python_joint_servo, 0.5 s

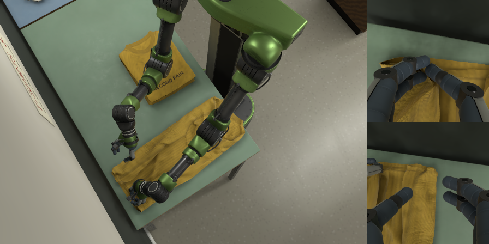R joints -17 19 102 30 -78 100, 658 -12 961, 56 0 -83, -1 -100 0, 40, tips 0 -29 145, 12 28 147, -12 28 147. L joints 1 34 57 46 -77 63, 760 146 830, 47 -8 -88, -17 -99 0, 0, tips 0 5 145, 12 -6 148, -12 -8 145. Torso joints 610. Base. Camera 735 471 2715, -21 -21 -96, -68 73 -1
right.servo_j([-0.300, 0.324, 1.774, 0.516, -1.367, 1.749])
right.gripper.move(0.040)
right.move_thumb(0.000, -0.029, 0.145)
right.move_index(0.012, 0.028, 0.147)
right.move_middle(-0.012, 0.028, 0.147)
left.servo_j([0.023, 0.592, 0.990, 0.807, -1.337, 1.094])
left.gripper.move(0.000)
left.move_thumb(0.000, 0.005, 0.145)
left.move_index(0.012, -0.006, 0.148)
left.move_middle(-0.012, -0.008, 0.145)
torso.move(0.610)
base.move(0.000, 0.000, 0.000)

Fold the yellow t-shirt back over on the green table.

right.move_middle(-0.012, 0.029, 0.147)
left.servo_j([0.024, 0.602, 0.964, 0.802, -1.332, 1.089])
left.move_thumb(0.000, 0.008, 0.143)
left.move_index(0.012, -0.009, 0.146)
left.move_middle(-0.012, -0.012, 0.145)
